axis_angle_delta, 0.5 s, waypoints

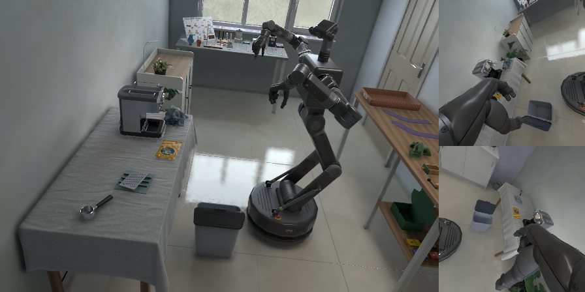R 303 -392 1212, 1 0 -100, 58 82 0, 72, tips 15 -13 123, 15 106 124, 6 43 75, -10 40 66, -21 39 59. L 302 391 1216, 0 0 -100, -57 82 0, 45, tips 15 -17 124, 24 -76 125, 6 -77 126, -10 -40 66, -21 -39 60. Base. Camera 695 1910 1887, -7 -85 -53, -99 2 10

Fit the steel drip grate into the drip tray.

right position: 0.0 0.3 0.1; rotation: -0.91 -0.41 -0.06 0.1; gripper: 7.2; thumb: 0.0 0.0 0.0; index: 0.0 -0.1 0.0; middle: 0.0 0.0 0.0; ring: 0.0 0.1 0.0; little: 0.0 0.0 0.0
left position: 0.0 0.3 -0.1; rotation: -0.99 -0.03 0.12 0.2; gripper: 4.5; thumb: 0.0 0.1 0.0; ring: 0.0 0.0 0.0; little: 0.0 0.0 0.0
base: 1.3 11.1 1.1
